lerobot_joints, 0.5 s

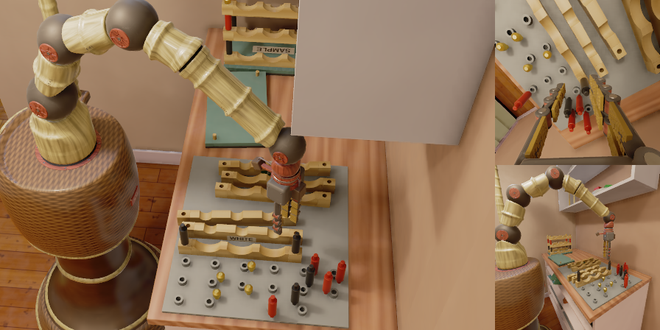R joints 13 23 30 74 1 53 10, 669 -139 182, 1 1 -100, 40 92 1, 42. Torso joints 234. Base. Camera 780 -1079 1484, -14 64 -76, 98 21 -1
{"j1.pos": 12.6, "j2.pos": 22.6, "j3.pos": 29.6, "j4.pos": 74.3, "j5.pos": 0.6, "j6.pos": 52.6, "j7.pos": 10.4, "grip.pos": 32, "t1.pos": 234.0, "forward.pos": 0.0, "left.pos": 0.0, "turn_left.pos": 0.0}

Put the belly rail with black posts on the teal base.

{"j1.pos": 15.0, "j2.pos": 16.3, "j3.pos": 36.6, "j4.pos": 85.2, "j5.pos": 0.4, "j6.pos": 41.4, "j7.pos": -11.2, "grip.pos": 32, "t1.pos": 233.9, "forward.pos": 0.0, "left.pos": 0.2, "turn_left.pos": 0.0}
